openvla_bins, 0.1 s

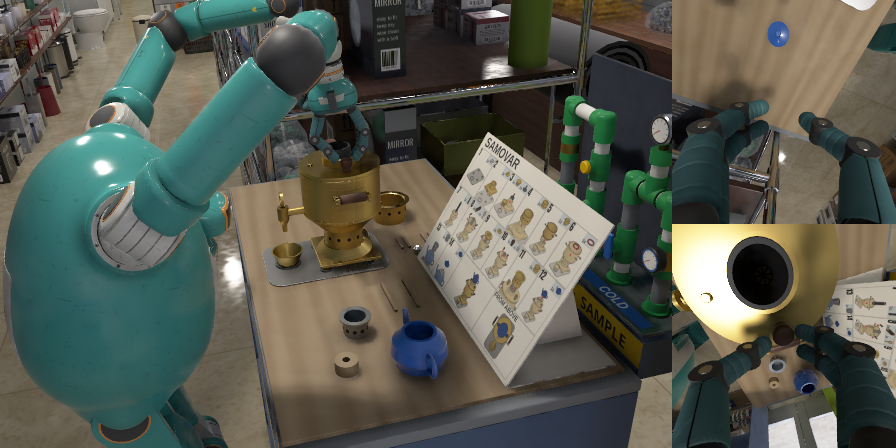R 17 -136 1244, 21 87 44, 98 -19 -8, 23, tips 0 -21 145, 12 19 147, -12 20 147. L -99 -283 1540, 7 88 47, -86 29 -43, 30, tips 0 24 146, 12 -23 147, -12 -23 146. Base. Camera 727, -7 -88 -46

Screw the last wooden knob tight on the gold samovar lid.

128 128 128 126 89 107 49 128 128 129 128 128 128 128 128 128 128 128 128 128 128 128 61 128 128 128 128 128 128 128 128 128 128 128 128
